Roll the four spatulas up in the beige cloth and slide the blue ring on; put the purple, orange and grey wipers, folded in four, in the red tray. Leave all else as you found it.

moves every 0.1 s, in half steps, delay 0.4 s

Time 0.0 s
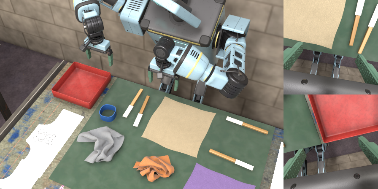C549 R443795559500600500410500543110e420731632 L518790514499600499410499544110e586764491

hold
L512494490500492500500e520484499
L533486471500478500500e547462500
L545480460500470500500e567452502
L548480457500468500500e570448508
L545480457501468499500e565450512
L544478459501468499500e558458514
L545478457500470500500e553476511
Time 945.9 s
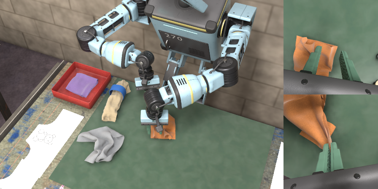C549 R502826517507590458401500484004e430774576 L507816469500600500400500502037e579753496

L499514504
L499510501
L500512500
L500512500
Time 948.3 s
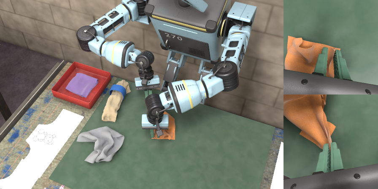C549 R502826517507590458401500484004e430774576 L508828472500600500400500503014e580758495

hold
L506506500500500500500
L507506498
L508506500
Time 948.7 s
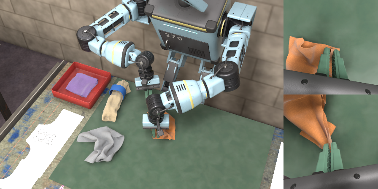C549 R502826517507590458401500484004e430774576 L508828472500600500400500503002e581758495

hold
hold
hold
L503504500501500499506
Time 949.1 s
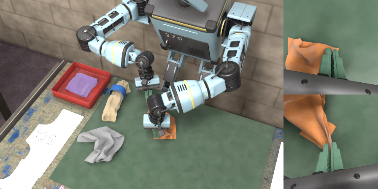C549 R502826517507590458401500484004e430774576 L509828472500600500400500503002e582758495

L503502500501500499508
L500500500
L500498500500500500507
L500496500500500497500
L499492499500500494507
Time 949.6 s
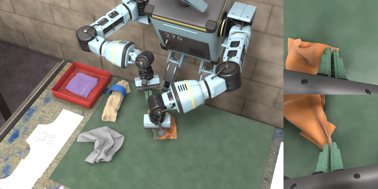C549 R502826517507590458401500484004e430774576 L510828472500600500400500503007e582758495

L497492500500500492500
L497492500500500492507
L499494501500500492500
L497494500500500492507
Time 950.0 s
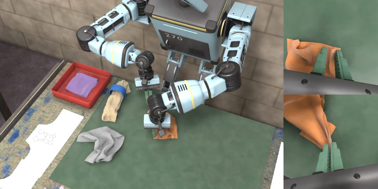C549 R502826517507590458401500484004e430774576 L510827472500600500400500503017e582758495

L499492499500500492500
L497494500498500493500
L499502499
L500510500
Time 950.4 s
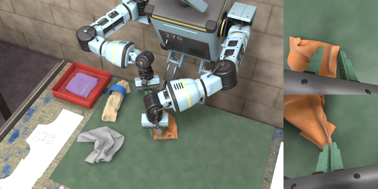C549 R502826517507590458401500484004e430774576 L509825472507600500400507503031e578757496

L500514500501500499500
L499514501
L497512500
L499512499
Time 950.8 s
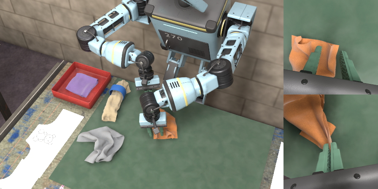C549 R502826517507590458401500484004e430774576 L509825472512599499401512503038e574757498

L500508500
hold
hold
L501508499500500500497
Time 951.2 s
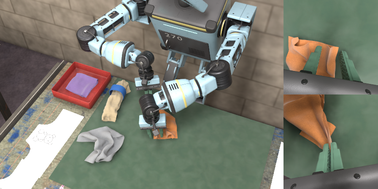C549 R502826517507590458401500484004e430774576 L508827472513599500401513503038e573759498

L503508500500500500494
L506508500
L506508500501500499497
L508508500
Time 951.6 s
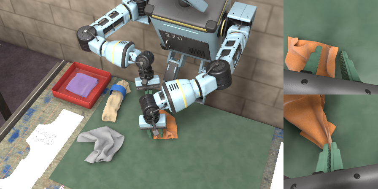C549 R503826517507590458401500484004e430774576 L508827472512599499401512503038e573759498

L508508500500500497497
hold
L508508500500500497495
L511508500
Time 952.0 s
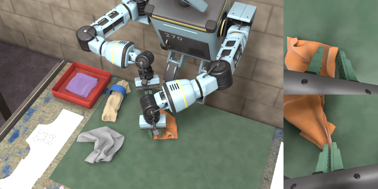C549 R502826517507590458401500484004e430774576 L508828472511599499401511503029e574759498

L511508500503500497497
L511508500
hold
L510508498
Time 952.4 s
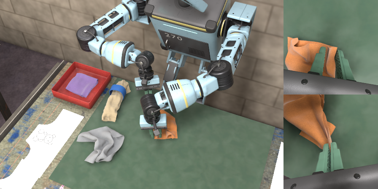C549 R502826517507590458401500484004e430774576 L509828472511599499401511503022e575759497

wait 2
L510508498500498497496
L511508500500498497492
hold
L508506500500500500497
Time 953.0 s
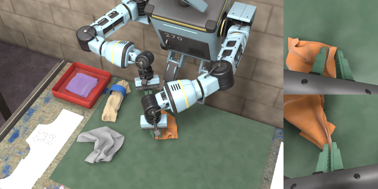C549 R502826517507590458401500484004e430774576 L509828472511599500401511504020e576759497

L510506498
L508506500500500500497
L507506498
L506506500501500501496
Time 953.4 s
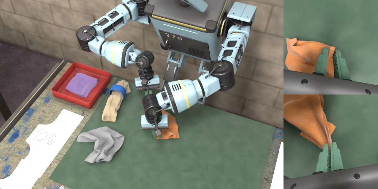C549 R502826517507590458401500484004e430774576 L510828472511599499401511503013e576759497

L506506500e503498497
L506506500e506492500
L506506500500500500500e504498498
L506506500501500501495
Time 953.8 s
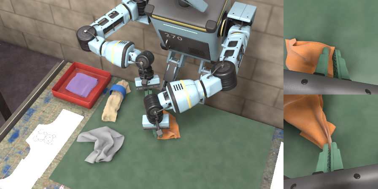C549 R502826517507590458401500484004e430774576 L511828472509600499401509504011e578758496

L507508501501500501500
L504510504501500501500
hold
hold
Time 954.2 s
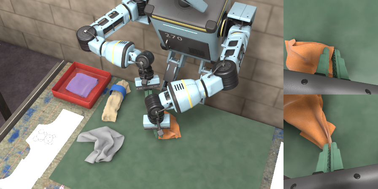C549 R502826517507590458401500484004e430774576 L512828472508600499400508504008e579757496

hold
R501498499501500501500 L501502501501492501500
R503494500504498501500 L501492501502484504500
R503490500506496500500 L500484500500480506500
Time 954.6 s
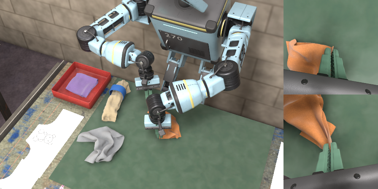C549 R502826517507590458401500484004e430774576 L512827472507600499400507503003e581757495

R503488500504496501500 L499480499499480507500
R501490501504498501500 L497480497499480507500
R501490501506498500500 L498478496500480506500
R506480500507496501500 L506472497500488503500
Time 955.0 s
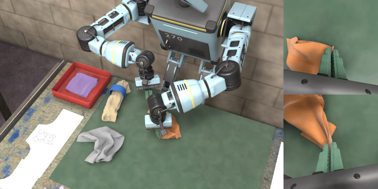C549 R503825517507591459401500484004e431773576 L513827472506600500400506498003e582757495

R508468500509496503500 L511466497501494501500
R510462501509498503500 L515462495
R510462501509498503500 L515462495500498500500e514474500
R507462501510496501500 L513462495500498500500
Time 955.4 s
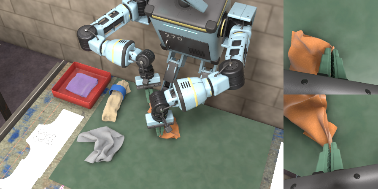C549 R503823517507593463402500481004e431771575 L512822471501600500402501482003e585755494

R506462500510496501500 L513462495500496500500
R508462500509498503500 L514462497
R508462500509498503500 L513462495500498500500
R509462503510496501500e514470488 L514462494500498500500
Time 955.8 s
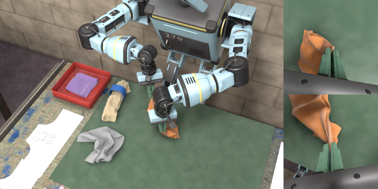C549 R505814517506595470402499479004e434766571 L515813470500600500402500479003e588750494

R507464501507496501500 L514464497500496500500
R509474503507496501500 L517472499500496500500
R510482504507496501500 L519484504500496500500
R511486505506494503500 L520486505500494500500
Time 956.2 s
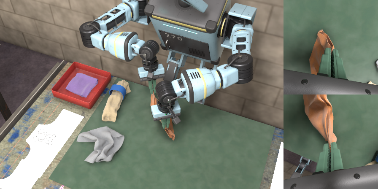C549 R507805517505597477403500477004e437761568 L519805469500600500403500477003e592746494

R510486507506494503500 L520486505501494499500
R509486505507494501500 L520486505501494499500
R509486505507494501500 L520486505500494500500
R509486505507494501500 L521486504500494500500e524482503
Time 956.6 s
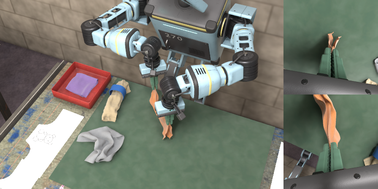C549 R509800518505598482404500474004e439756566 L522799470500600500404500474003e596743494

R510488507506494503500 L520488502500494500500e521484504
L511494502e508496500
R501498501 L504498501
R499498499501500499500
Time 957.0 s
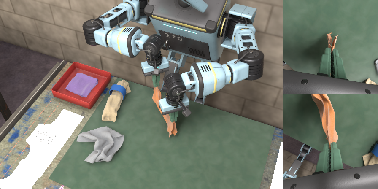C549 R511796519504599488405500469004e442754564 L527796471500600500405500469003e600741494

hold
hold
hold
hold
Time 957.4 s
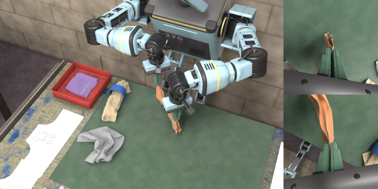C549 R512795520503599490405499468004e443753563 L529794471500600500405500467003e603739494

hold
hold
hold
hold
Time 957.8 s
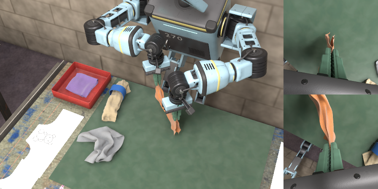C549 R512795520503599490405500468004e443753563 L529794471500600500405500467003e603739494

hold
hold
hold
hold
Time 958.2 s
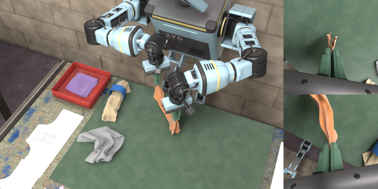C549 R512795520503599490405500468004e443753563 L529794471500600500405500467003e603739494

hold
R517506508 L517504508
R533510517501500501500 L533510514
R543512521 L543512516
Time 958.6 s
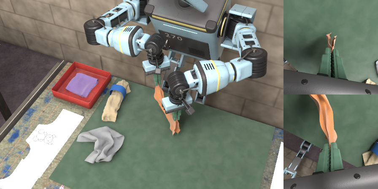C549 R512795520503599490405500468004e443753563 L529794471500600500405500467003e603739494

R540510521503500500500 L543510516
R539512520503498500500 L540510516
R537512519503498500500 L537512516
R539512520503500500500 L539512517
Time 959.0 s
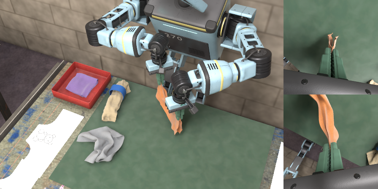C549 R517796522503600491405500468004e445753562 L534796473500600500405500468003e607739494

R537510519 L537510516
R522506512501500501500 L523506511
hold
hold
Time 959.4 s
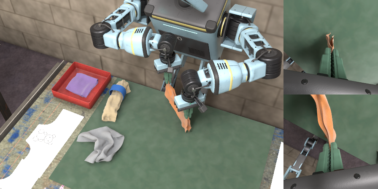C549 R525799527503600492405500467004e451754558 L543798476500600500405500467003e617740494

hold
hold
hold
R499508499500500497500 L497508497500500497500
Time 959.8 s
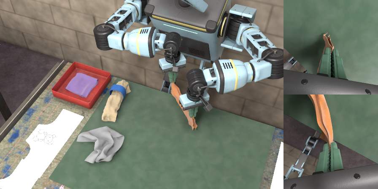C549 R529800529502600493405500468004e455754556 L547800478500600500405500467003e623741495

R494516497501500496500 L493516496501500496500e483498498
R489520498503500494500e485512508 L490520496503500494500
R489518498503500494500 L490518496501500493500
R491518497503498494500 L491518497501500493500
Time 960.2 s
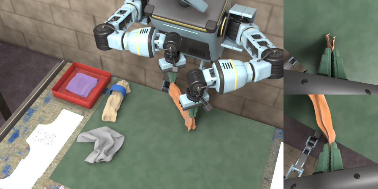C549 R529800529502600493405500468004e455754556 L547800478500600500405500467003e622741495

R490518496503498494500 L491516497503500494500
R484514493501500493500 L486514495501500496500
R478510491500500494500 L477510492501500496500
R474506492501500496500 L474508492501500496500
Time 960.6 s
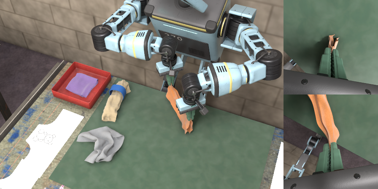C549 R527804528506600495405504468004e452757557 L545804477505600501406505468003e618742494

R476506494503500494500 L476506491501500496500
R477506492503500494500 L478506491503500494500
R476508491501500496500 L476506491501500493500
R476508491501500496500 L476508491500500494500
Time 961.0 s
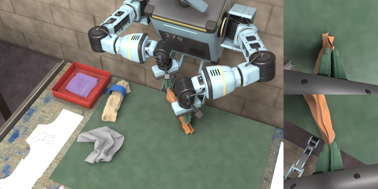C549 R523807527511599496406509467004e447761560 L541807476509600503406509468003e612743493

R476506491503500494500 L476506491501500496500
R477506492503500494500 L476506491501500496500
R477508492501500496500 L474508492501500496500
R477510492501500496500 L479512494501500496500
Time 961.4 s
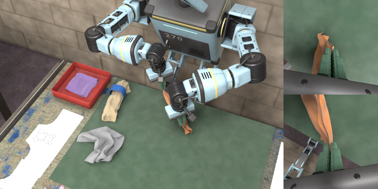C549 R518809525514599497406513468004e443763563 L535808474513599504406514468003e603744493

R477514492 L480514492
R479516494500500497500 L480514492
R480516492 L479516494
R480514492 L479516494500500497500
